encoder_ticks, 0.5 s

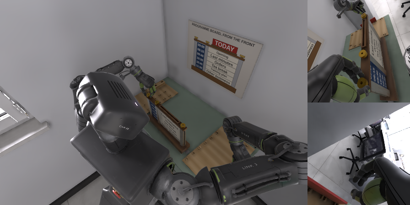R joints 99 42 -129 102 -83 103 -24, 346 -322 126, -38 3 -92, -29 -95 9, 13, tips 15 33 124, 24 61 125, 6 60 125, -10 40 66, -21 39 60. L joints 63 69 -55 106 110 -75 -47, 417 264 248, 0 0 -100, -18 98 0, 18, tips 25 -30 124, 24 -66 126, 5 -60 124, -10 -40 59, -22 -40 53. Torso joints 429. Base. Camera -59 -276 939, 47 50 -73, 63 -77 -12
3180,2526,579,3205,1103,3218,1778,13,15,33,124,24,61,125,6,60,125,-10,40,66,-21,39,60,2766,2837,1417,3255,3302,1193,1509,18,25,-30,124,24,-66,126,5,-60,124,-10,-40,59,-22,-40,53,429,0,0,2048

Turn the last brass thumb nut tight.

3097,2457,575,3130,1046,3165,1740,13,15,33,124,24,61,125,6,61,126,-10,40,66,-21,39,60,2830,2841,1453,3266,3316,1138,1598,35,16,-22,124,23,-72,126,6,-73,125,-10,-40,64,-21,-39,58,429,0,0,2048
